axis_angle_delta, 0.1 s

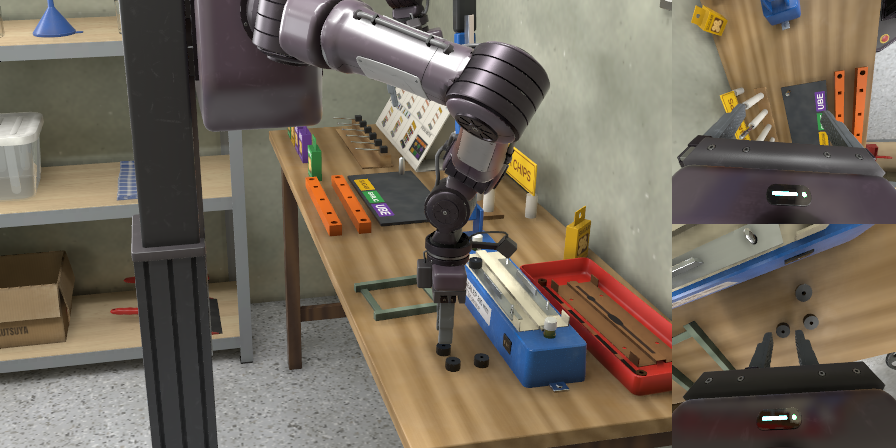R 297 -210 43, -1 0 -100, -23 -97 0, 32. L 412 303 281, 19 -11 -98, -94 27 -22, 110. Base. Camera -105 -1372 726, 18 91 -38, 98 -20 -1

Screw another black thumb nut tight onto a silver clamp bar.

right position: 0.0 0.1 -0.6
left position: 0.0 0.0 0.0
base: 0.0 0.0 0.0
